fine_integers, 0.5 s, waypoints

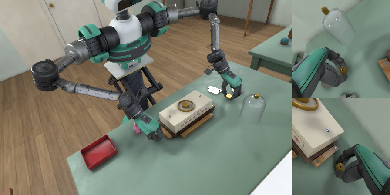R 518 -200 21, 0 -1 -100, 94 34 -1, 16, tips 15 30 124, 23 61 125, 6 62 125, -10 43 56, -22 42 51. L 579 245 22, 0 0 -100, -98 -18 0, 16, tips 15 -27 124, 24 -59 125, 6 -59 125, -10 -43 56, -22 -42 51. Base. Camera 966 -426 674, -68 35 -64, 56 81 -16
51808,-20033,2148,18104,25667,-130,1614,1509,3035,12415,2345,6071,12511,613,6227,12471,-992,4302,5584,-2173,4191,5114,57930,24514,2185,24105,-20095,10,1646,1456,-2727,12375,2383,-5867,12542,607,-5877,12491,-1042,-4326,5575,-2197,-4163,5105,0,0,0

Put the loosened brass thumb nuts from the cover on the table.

51796,-19996,1719,18090,25672,-136,185,1695,4637,11910,2294,5296,12260,583,5391,12123,-1004,4330,5562,-2109,4105,5192,57969,24519,1713,24112,-20088,11,135,1552,-3785,12100,2187,-5168,12257,606,-5475,12312,-1063,-4358,5546,-2129,-4077,5172,47,-68,4
